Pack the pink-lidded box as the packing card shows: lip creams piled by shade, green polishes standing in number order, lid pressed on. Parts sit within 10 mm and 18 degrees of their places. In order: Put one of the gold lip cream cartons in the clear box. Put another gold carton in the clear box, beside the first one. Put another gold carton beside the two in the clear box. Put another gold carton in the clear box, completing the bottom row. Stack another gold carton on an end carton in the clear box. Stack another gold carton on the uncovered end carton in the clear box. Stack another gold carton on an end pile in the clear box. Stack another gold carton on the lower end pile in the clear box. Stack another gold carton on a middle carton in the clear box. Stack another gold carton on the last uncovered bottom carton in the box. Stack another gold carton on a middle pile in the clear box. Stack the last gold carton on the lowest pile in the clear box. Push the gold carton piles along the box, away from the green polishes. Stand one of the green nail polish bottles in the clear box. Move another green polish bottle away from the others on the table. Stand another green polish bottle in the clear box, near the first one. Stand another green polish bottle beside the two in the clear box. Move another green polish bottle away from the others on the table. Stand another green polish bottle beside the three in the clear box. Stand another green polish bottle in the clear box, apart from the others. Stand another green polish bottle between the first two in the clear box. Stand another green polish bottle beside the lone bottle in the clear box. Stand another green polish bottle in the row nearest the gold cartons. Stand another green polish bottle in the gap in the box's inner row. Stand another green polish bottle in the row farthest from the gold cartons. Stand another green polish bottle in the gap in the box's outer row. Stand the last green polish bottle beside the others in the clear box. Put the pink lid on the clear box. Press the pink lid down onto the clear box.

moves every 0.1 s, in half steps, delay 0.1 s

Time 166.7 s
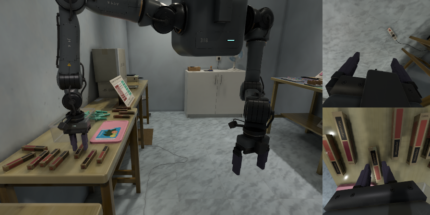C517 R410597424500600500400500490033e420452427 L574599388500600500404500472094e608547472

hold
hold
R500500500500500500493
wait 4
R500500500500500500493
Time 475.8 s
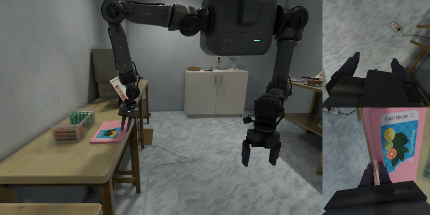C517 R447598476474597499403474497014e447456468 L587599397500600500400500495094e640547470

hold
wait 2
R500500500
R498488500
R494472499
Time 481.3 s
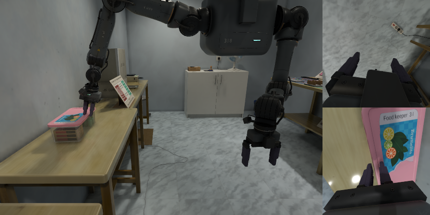C517 R399577479474597499404474495022e451444462 L587599397500600500400500495094e640547470

R496470500500500498500
R474470499501500490500
R450478496500500480500
R436490498501500472500
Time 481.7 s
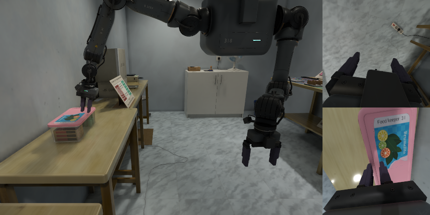C517 R395571478479598499402479495022e452442461 L587599397500600500400500495094e640547470

R432500498502500470500
R450514498501500478500
R470524498500500486500
R488528499
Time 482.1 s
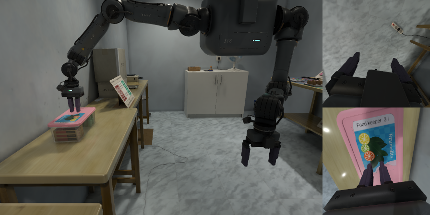C517 R383572478498600500400498495022e447454469 L587599397500600500400500495094e640547470

R498526500
R500520500
R502516500
R504518500500500500500
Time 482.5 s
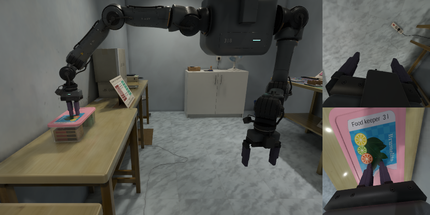C517 R382576478500600500400500495022e446460473 L587599397500600500400500495094e640547470

R506520501
hold
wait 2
R502510500
R500500500
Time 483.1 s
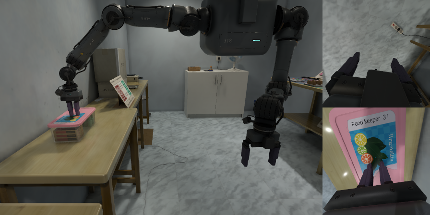C517 R382577478500600500400500495022e446460472 L586600397500600500400500495094e640547470

R500486500
R502472500500500502500
R520470500499500512500
R548480502500500520500
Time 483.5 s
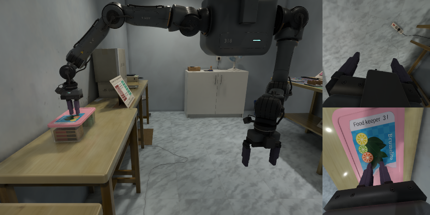C517 R382574478500600500400500495022e447457471 L587599397500600500400500495094e640547470

R566492502499500524500
R570500504499500526500
R556508505499500522500e516470468
R536516502500500516500
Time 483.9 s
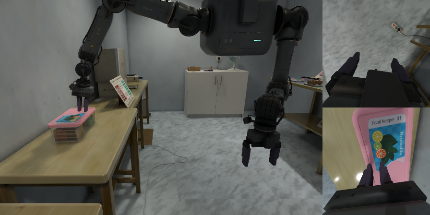C517 R395571478482598499402482496022e451443462 L587599397500600500400500495094e640547470

R516522500501500508500
R500524498
R496518502500500500500
R498510500
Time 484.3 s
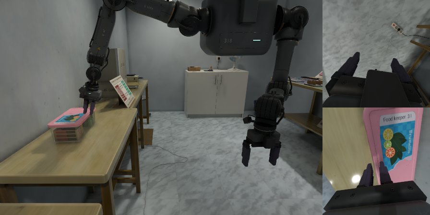C517 R399575479474597499404474495022e451443460 L587599397500600500400500495094e640547470

R498504500
hold
hold
hold
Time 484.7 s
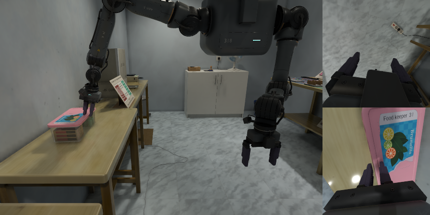C517 R399577479474597499404474495022e451444461 L587599397500600500400500495094e640547470

R500500500500500500478
hold
hold
hold
hold
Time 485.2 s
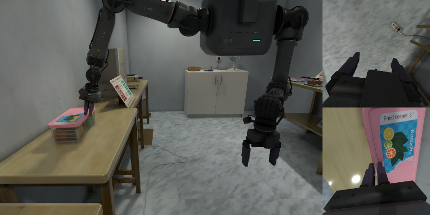C517 R399577479474597499404474495012e451444461 L587599397500600500400500495094e640547470

hold
R500500500
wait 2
R500496500
R500494500
hold
R500494500
hold
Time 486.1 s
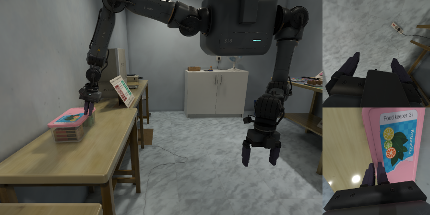C517 R399576479474597499403474495009e451444461 L587599397500600500400500495094e640547470

hold
hold
hold
hold
R500500500500500500522
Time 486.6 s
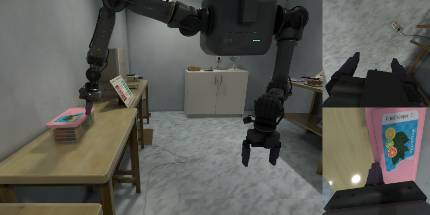C517 R399576479474597499404474495000e451444461 L587599397500600500400500495094e640547470

hold
hold
hold
hold
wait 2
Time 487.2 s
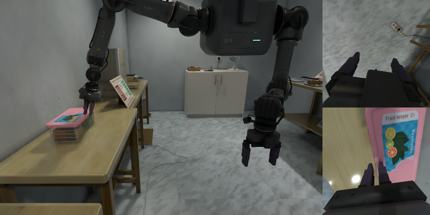C517 R399576479474597499404474495022e451444461 L587599397500600500400500495094e640547470

hold
R498500500
R494502499
R492506499
R494508499
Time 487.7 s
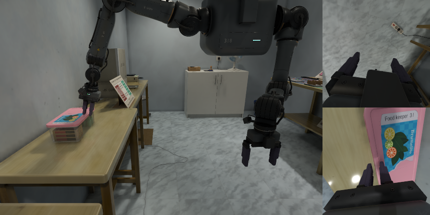C517 R398576479474597499404474495022e451444461 L587599397500600500400500495094e640547470

R496506500
R498502500
hold
hold
R500500500500500500478
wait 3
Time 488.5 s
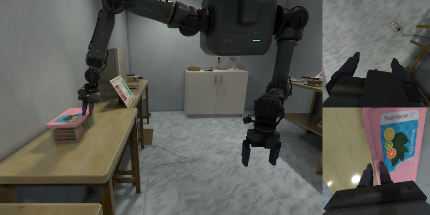C517 R398577479474597499403474495022e450445461 L587599397500600500400500495094e640547470

hold
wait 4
R500498500
R500496500
hold
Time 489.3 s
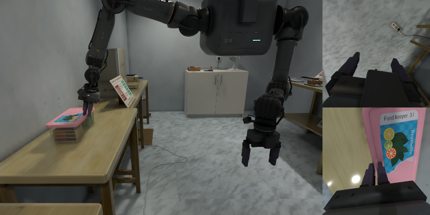C517 R397577479474597499404474495013e450445461 L587599397500600500400500495094e640547470

R500494500
hold
hold
R498496500500500502514
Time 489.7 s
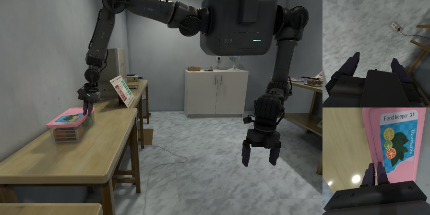C517 R398577479475597499403475495013e451445461 L587599397500600500400500495094e640547470

R498496500500500502509
hold
hold
hold
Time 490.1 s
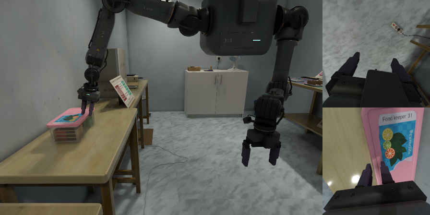C517 R397576479474597499404474495027e451444461 L587599397500600500400500495094e640547470

hold
hold
hold
hold
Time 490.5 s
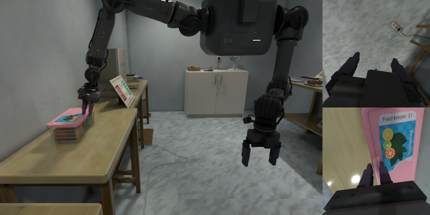C517 R397576479474597499404474495022e451444461 L587599397500600500400500495094e640547470

R500486500
R500468500
R508448499500500496500
R518432500501500490500
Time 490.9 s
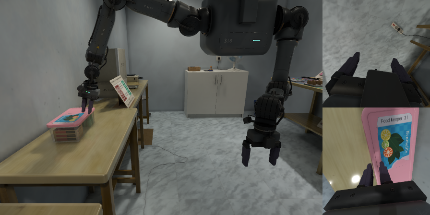C517 R398572479474597499403474495022e452442460 L587599397500600500400500495094e640547470

R536426500500500482500
R554428503501502472500
R556438505502502470500
R548452502501500476500
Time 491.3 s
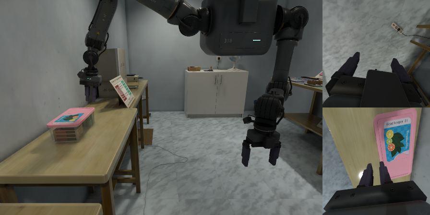C517 R407556479489599500401489496022e458430455 L587599397500600500400500495094e640547470

R532472502500500484500
R516486502501500490500
R506496501
hold
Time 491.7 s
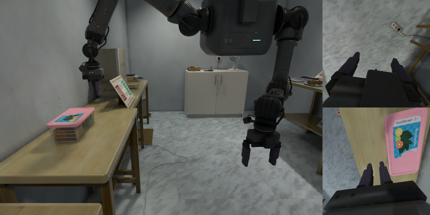C517 R413550479500600500400500496022e460425454 L587599397500600500400500495094e640547470

hold
R502500500
hold
hold
hold
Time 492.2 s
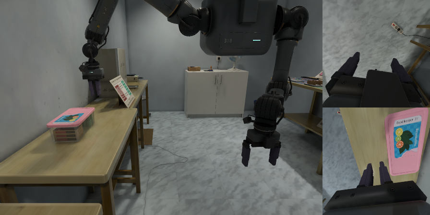C517 R413550479500600500400500496022e461425454 L587599397500600500400500495094e640547470

hold
hold
hold
hold
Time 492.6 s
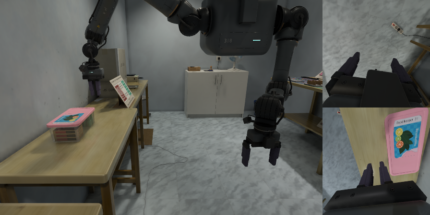C517 R413550479500600500400500496022e461425454 L587599397500600500400500495094e640547470

hold
hold
hold
hold
